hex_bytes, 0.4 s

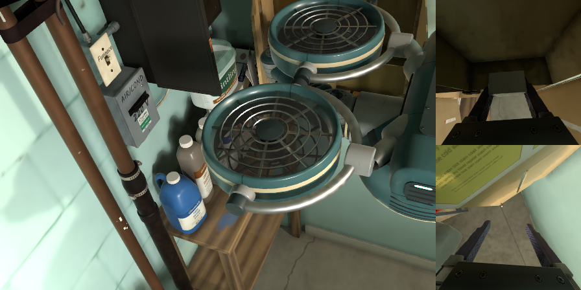R 447 829 876, -15 99 9, 80 7 60, 80. L 309 843 1144, 28 77 58, 90 0 -43, 53. Camera 2107, -12 71 69, 99 17 0

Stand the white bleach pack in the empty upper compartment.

80080080080080080000092B7F59888047F4800760
